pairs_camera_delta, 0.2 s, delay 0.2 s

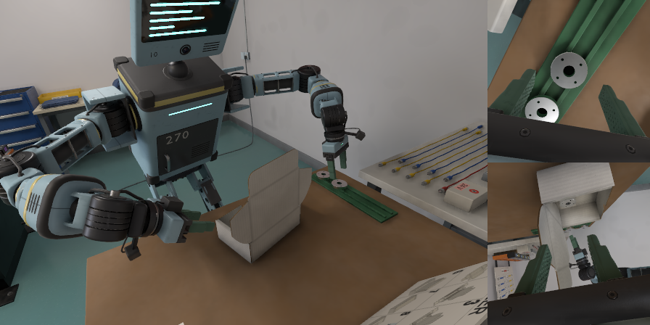R -97 136 599, 65 20 73, -68 -29 68, 46. L 350 29 956, 22 91 35, -67 40 -63, 80. Base. Camera 575, -9 -88 -46

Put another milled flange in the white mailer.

L: position x=+6 y=+31 z=+12 rotation rx=+0.0 ry=+0.1 rz=+0.0 grip=-7 | base forward=+0 left=+0 turn_left=+0.0
